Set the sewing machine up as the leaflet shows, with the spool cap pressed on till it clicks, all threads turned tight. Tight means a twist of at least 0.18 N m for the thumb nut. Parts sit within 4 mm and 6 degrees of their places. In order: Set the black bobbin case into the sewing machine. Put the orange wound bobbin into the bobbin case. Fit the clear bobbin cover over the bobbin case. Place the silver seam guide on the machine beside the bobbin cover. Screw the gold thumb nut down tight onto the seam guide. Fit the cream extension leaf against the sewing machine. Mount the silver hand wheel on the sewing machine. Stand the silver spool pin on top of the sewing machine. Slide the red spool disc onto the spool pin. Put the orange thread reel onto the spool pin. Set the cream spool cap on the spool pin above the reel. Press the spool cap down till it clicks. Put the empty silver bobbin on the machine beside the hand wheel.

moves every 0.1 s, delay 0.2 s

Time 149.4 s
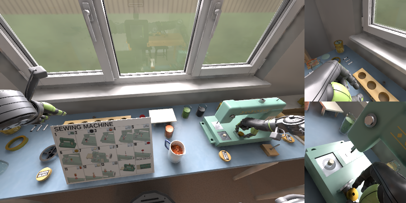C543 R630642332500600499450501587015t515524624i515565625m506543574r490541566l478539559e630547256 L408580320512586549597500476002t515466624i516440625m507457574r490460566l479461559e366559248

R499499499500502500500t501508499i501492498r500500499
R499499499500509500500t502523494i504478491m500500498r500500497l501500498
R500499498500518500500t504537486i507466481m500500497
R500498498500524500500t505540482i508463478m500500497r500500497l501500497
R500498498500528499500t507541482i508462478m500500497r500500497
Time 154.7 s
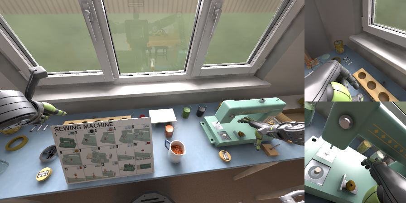C543 R631636325501600500508500600096t515465607i521629607m504629609r487628607l470623586e626529254 L408580320512586549597500476002t515466624i516440625m507457574r490460566l479461559e366559248

R494474484501502507500t500510506i500494503m500496501
R491483475502504511500t500502502i500499501m501500500
R488496466502504515500t500505503i500495503m500497501
R487505463503504517500t500513506i500491504m500495502
R486510463503504518500t500499499i500499500m500501500l500501499
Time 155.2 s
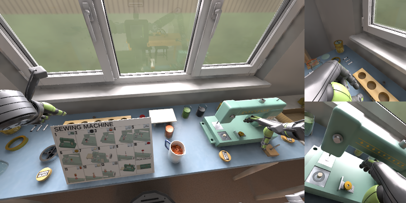C543 R629625319491600501512500599096t515474615i521622613m504623614r487624611l471619590e624521244 L408580320513586549597500475002t515466624i516440625m507457574r490460566l479461559e367559248

R485513463503505518500t500493496i500504498
R483515459503506520500
R479517454504506523500t500495497
R474514460504505522500e494526463
R471509473503505518500e494520474
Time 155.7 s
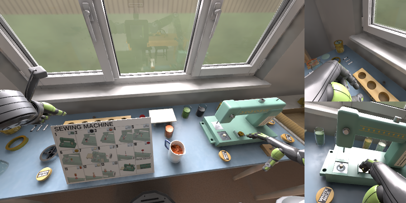C543 R619631298458590510522499598096t515471613i521622613m504623614r487624611l471620590e625533219 L408580320513586549597500475002t515466624i516440625m507457574r490460566l479461559e366559248

R466501492501504512500e496511485
R462493511500503506500e499505495
R458487525499502502500e503502505
R456483533499501500500e506505511
R455481536499501499500
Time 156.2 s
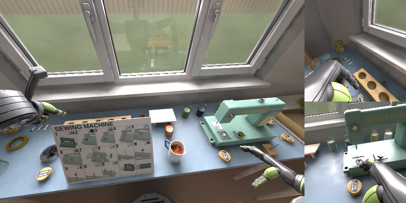C542 R600633289436574520530501595096t515470612i521623613m504624614r487624611l471620590e623543207 L408580320512586549597500476002t515466624i516440625m507457574r490460566l479461559e366559249

R455480537500502499500
R456481536500502499500
R456481537499501498500
R456481537499501498500
R455482536500502499500
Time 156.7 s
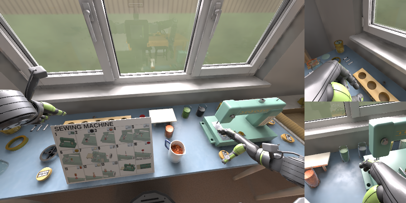C543 R576623309437575521533501594096t515470612i521623613m504624614r487624611l471620590e628548218 L408580320512586549597500476002t515466624i516440625m507457574r490460566l479461559e367559249

R456481536500502499500
R456481537500502498500
R456481537
R456481536500502499500
R455481536500502499500e474499570
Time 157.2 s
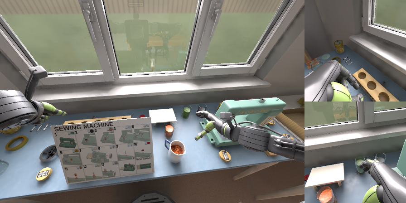C543 R552613329440577522536502593096t515470612i521623613m504624614r487624611l471620590e631557251 L408580320512586549597500476002t515466624i516440625m507457574r490460566l479461559e367559249

R455481535500501498500e467494566
R456481535500501498500
R457483534500501498500
R463490531500499495500
R471500528499495491500
